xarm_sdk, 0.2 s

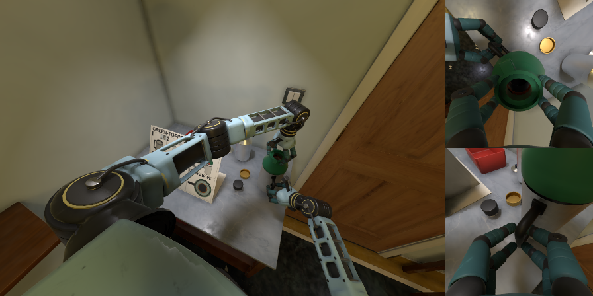R 526 101 113, 31 67 -67, 91 -42 0, 6, tips 19 -11 132, 19 11 131, -19 11 132, -19 -11 131. L 615 147 237, 0 0 -100, 31 95 0, 57, tips 19 36 130, 19 -36 131, -19 -37 131, -19 36 131. Base. Head 40 45. Camera 117 53 733, 54 45 -71, 64 -76 0
right.set_servo_cartesian([526.0, 100.9, 112.7, 179.8, -48.0, 65.5])
right.set_gripper_position(46)
right.move_thumb(18.6, -10.9, 131.5)
right.move_index(18.6, 11.4, 131.2)
right.move_middle(-18.6, 11.1, 131.6)
right.move_ring(-18.6, -11.0, 131.4)
left.set_servo_cartesian([614.9, 147.3, 237.2, -180.0, -0.1, 162.2])
left.set_gripper_position(431)
left.move_thumb(19.3, 36.4, 130.3)
left.move_index(18.6, -36.5, 131.0)
left.move_middle(-18.6, -36.7, 131.1)
left.move_ring(-18.6, 35.9, 130.8)
base.move(0.0, 0.0, 0.0)
head.move(40.1, 45.0)

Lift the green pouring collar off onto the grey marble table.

right.set_servo_cartesian([525.9, 101.1, 112.6, 179.8, -48.0, 65.5])
right.set_gripper_position(48)
right.move_thumb(18.6, -11.6, 131.5)
right.move_index(18.6, 11.3, 130.9)
right.move_middle(-18.6, 10.8, 131.8)
right.move_ring(-18.6, -10.9, 131.5)
left.set_servo_cartesian([614.8, 146.8, 236.9, -180.0, -0.1, 194.9])
left.set_gripper_position(320)
left.move_thumb(18.1, 12.7, 124.8)
left.move_index(18.6, -0.7, 120.1)
left.move_middle(-18.6, -1.0, 121.1)
left.move_ring(-18.6, 1.7, 120.4)
head.move(40.0, 45.0)
